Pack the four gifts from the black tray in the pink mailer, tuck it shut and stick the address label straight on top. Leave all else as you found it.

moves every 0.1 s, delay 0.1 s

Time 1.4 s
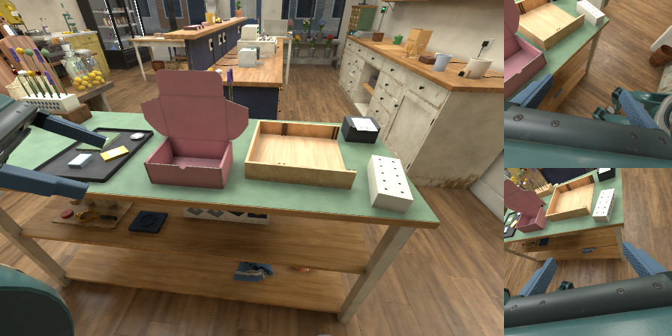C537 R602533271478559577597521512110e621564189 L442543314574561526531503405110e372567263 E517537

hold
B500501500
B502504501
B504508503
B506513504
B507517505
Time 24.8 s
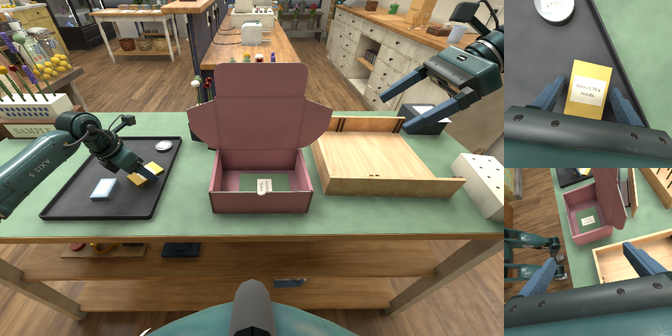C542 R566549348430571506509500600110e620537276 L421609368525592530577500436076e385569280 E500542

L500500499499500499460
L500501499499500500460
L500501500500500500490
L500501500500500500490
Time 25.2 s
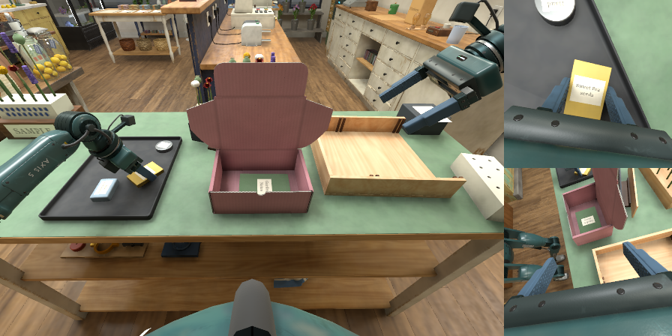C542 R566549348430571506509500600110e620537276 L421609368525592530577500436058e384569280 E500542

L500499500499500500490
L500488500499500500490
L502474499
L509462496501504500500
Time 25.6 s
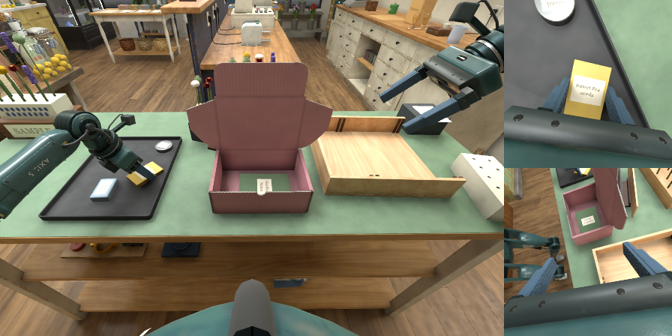C542 R566549348430571506509500600110e620537276 L421608367525592529577499436057e384569280 E500542

L519459491500510500500
L532466485500517500500
L542477480500522500500
L547485477500524500500
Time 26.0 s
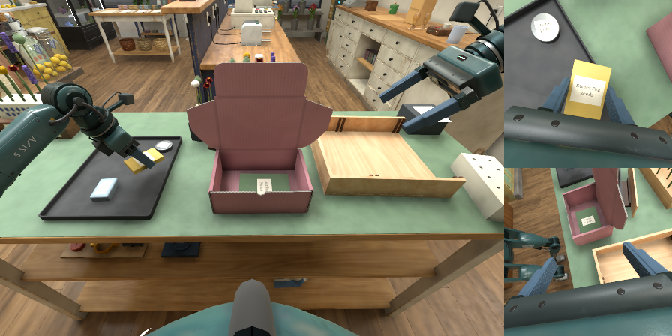C542 R566549348430571506509500600110e620537276 L429593364529592527568500426057e384564283 E500542

L548487478500523500500
L551489481499522499500
L551490484499520499500e523504520
L552493488500517500500
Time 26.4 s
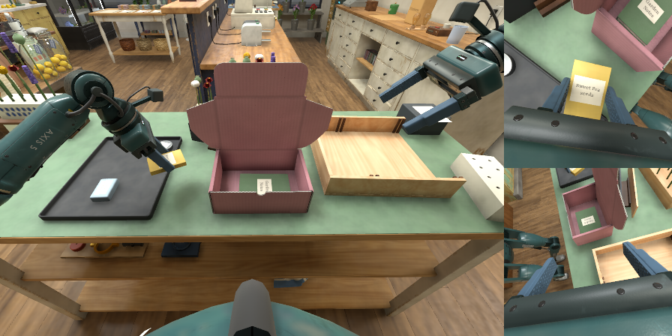C542 R566549348430571506509500600110e620537276 L449587355536592516540500408057e389564289 E500542

L553495491500515500500
L553498496500512500500
L553499499500509500500
L553500501500507500500
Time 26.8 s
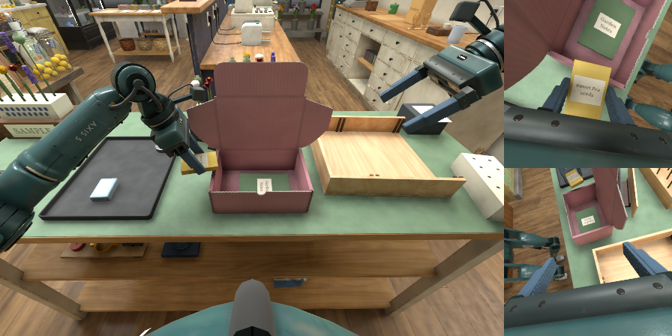C542 R566549348430571506509500600110e620537276 L471584350539592507518500402057e401565298 E500542

L553500502500507500500
L553501503500507499500
L552501503500507499500
L551501503501506500500
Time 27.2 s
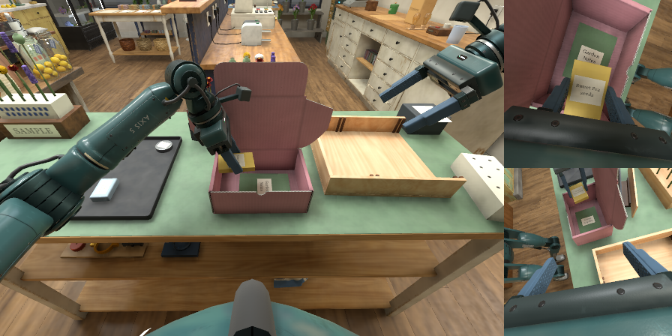C542 R566549348430571506509500600110e620537276 L493584351539592502508499400057e418563306 E500542

L548501502501506500500e541494509
L538500501501505500500e533496505
L526500501500503499500
L513500501
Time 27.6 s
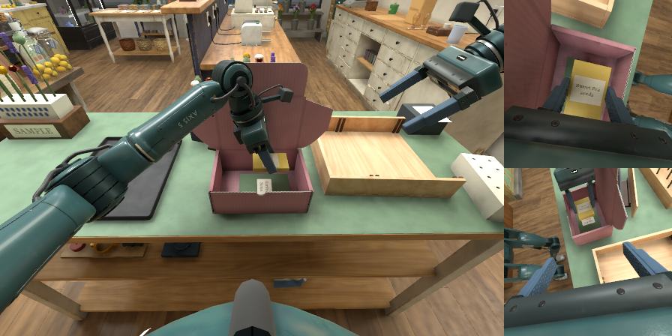C542 R566549348430571506509500600110e620537276 L512585351539592499499500400057e434561310 E500542

hold
hold
hold
L499510502
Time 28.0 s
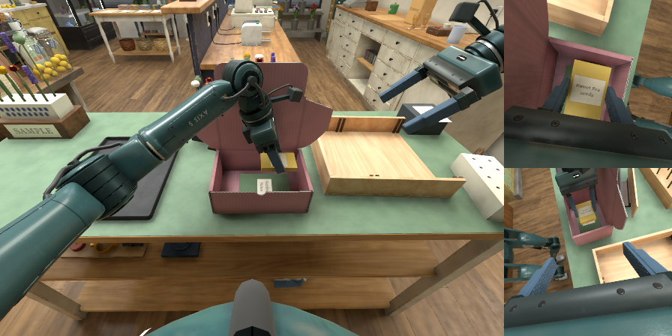C542 R566549348430571506509500600110e620537276 L516585352540592499498500400057e437560310 E500542

L498522504
L498531504
L499534502
L500533500
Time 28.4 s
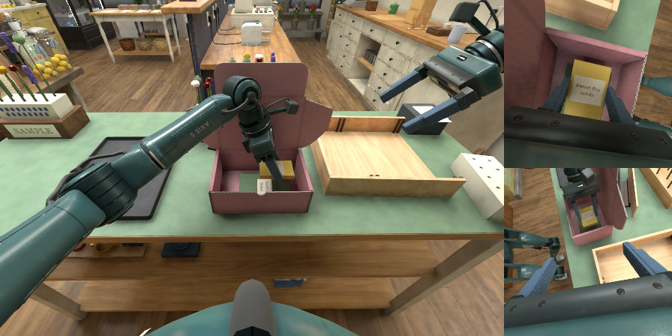C542 R566549348430571506509500600110e620537276 L515594353540592499498499400057e436563309 E500542

L500530500
L500522500
L500516500
hold
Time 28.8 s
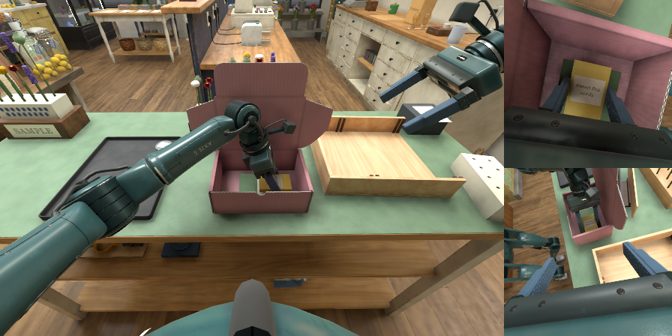C542 R566549348430571506509500600110e620537276 L516605353540592499498500400057e436568307 E500542

hold
L499501500500499501500
hold
hold
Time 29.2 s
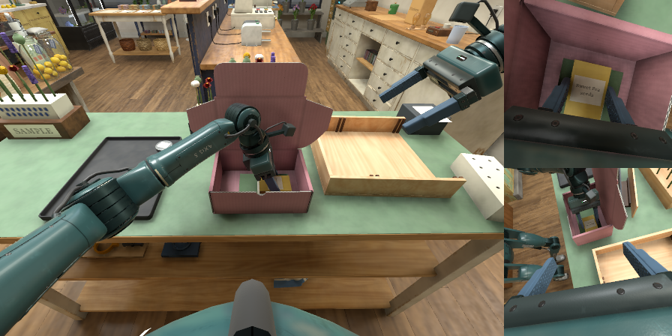C542 R566549348430571506509500600110e620537276 L516606353540592499498500400057e436569307 E500542

L500501500500500500515
hold
L500501500
L500501500499500501500
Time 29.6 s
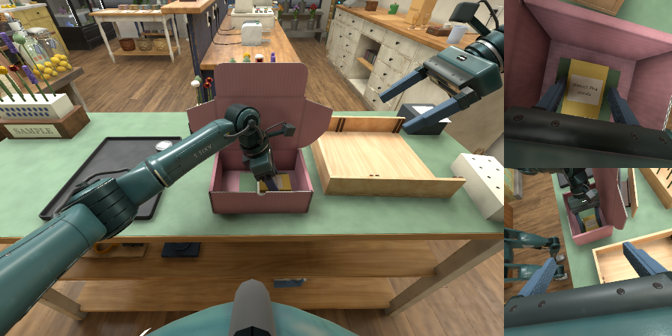C542 R566549348430571506509500600110e620537276 L516606353540592500498500400072e436569307 E500542

L500499500
L500487500
L500471500
L500454500e502481508
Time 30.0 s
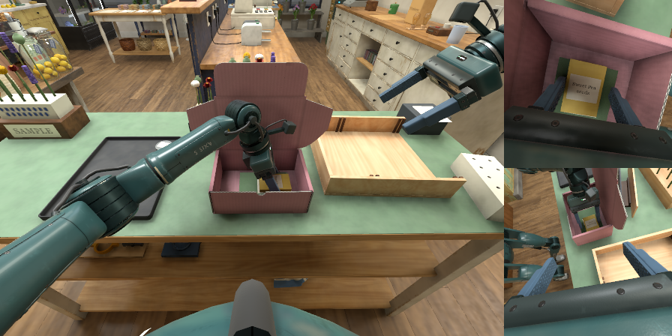C542 R566549348430571506509500600110e620537276 L515603353539592499498499400072e436568307 E500542

L497447500e501478508
L482454500500496500500e488484505
L465467499500491500500
L450483499500488500500
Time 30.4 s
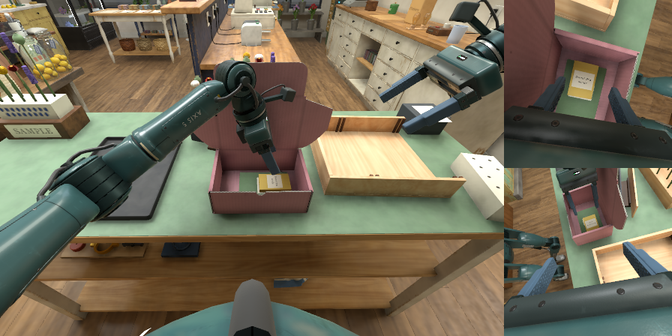C542 R566549348430571506509500600110e620537276 L510584353539592501503500400072e434560310 E500542

L444493499500487500500
L442499498499486500500
L442500498499486500500
L442499499500485500500e459507479
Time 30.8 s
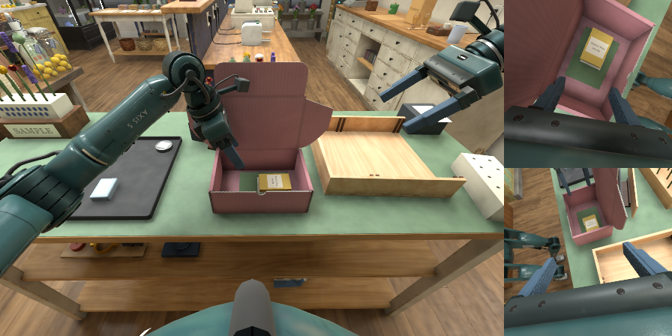C542 R566549348430571506509500600110e620537276 L487581352539592508522500402072e416562306 E500542

L441500498500484500500
L441501497499482501500
L441501496499480501500
L442502496499477500500
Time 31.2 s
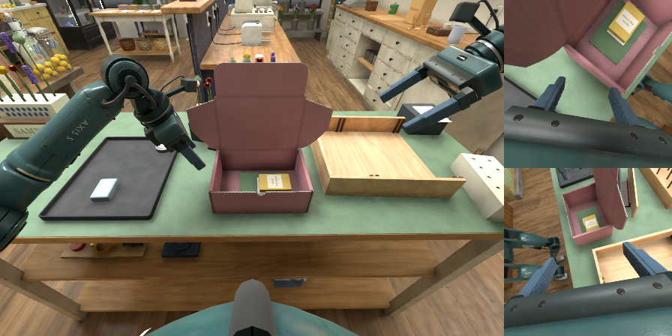C542 R566549348430571506509500600110e620537276 L463581352535592517545500411072e398564296 E500542

L443503495500475500500
L445503494500473501500
L448503493499473501500
L450504493499473500500
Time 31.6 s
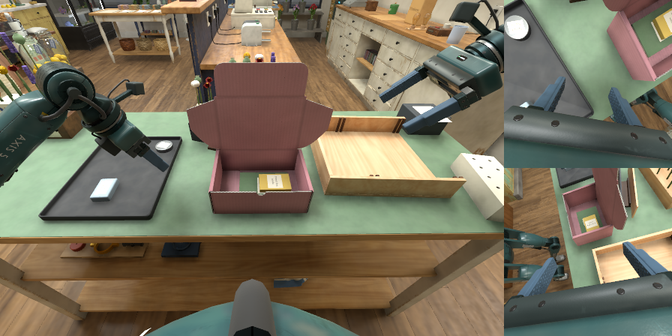C542 R566549348430571506509500600110e620537276 L439582350526592529575500434072e383563283 E500542

L451505493500473500500
L450504493500473501500
L451504492499473501500e484492473
L452504492499473501500e486491475
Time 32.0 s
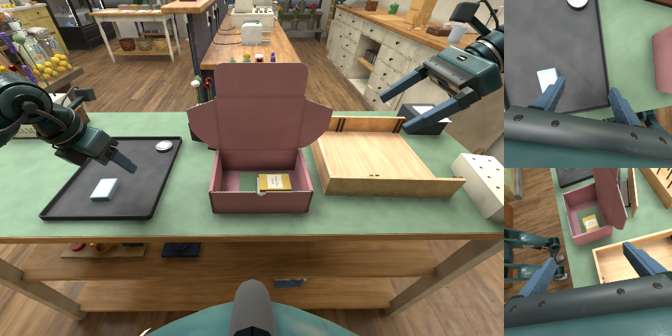C542 R566549348430571506509500600110e620537276 L418584347513592536594499467072e373560270 E500542

L454504492500475500500e487488476
L463503494500480500500e490490481
L474502495500486501500
L486501498500492501500
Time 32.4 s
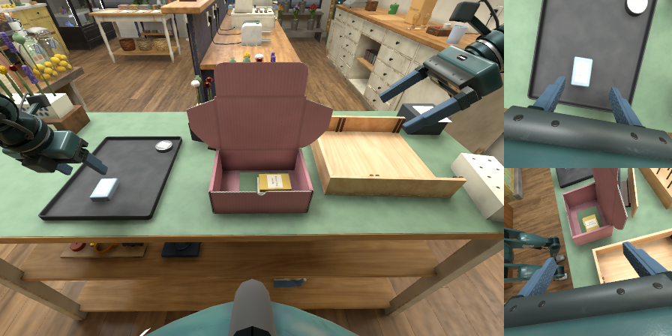C542 R566549348430571506509500600110e620537276 L401585344501593538600499499072e368556260 E500542

hold
hold
hold
L501513505500500500490
L501527510
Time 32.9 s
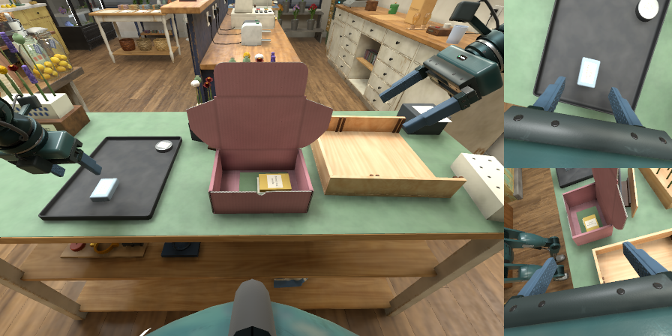C542 R566549348430571506509500600110e620537276 L399585344498593538600500504072e367555258 E500542

L501538514
L500541515
L501535512
L500526509
